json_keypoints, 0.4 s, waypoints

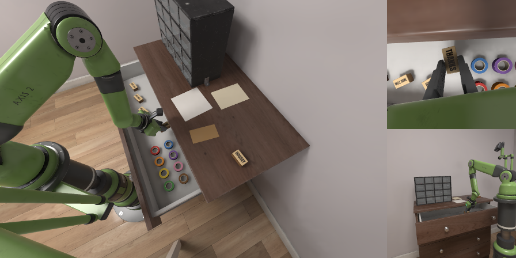R 331 -215 68, 43 -28 -86, -54 -84 0, 28. Camera 60 -460 698, 43 15 -89, 32 -95 0
{"arm": {"points": [279.8, -181.8, 170.9, 344.2, -195.2, 67.7, 318.4, -235.2, 67.8]}}

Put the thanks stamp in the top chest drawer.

{"arm": {"points": [285.0, -184.6, 160.5, 345.3, -211.4, 59.7, 334.2, -228.6, 59.7]}}
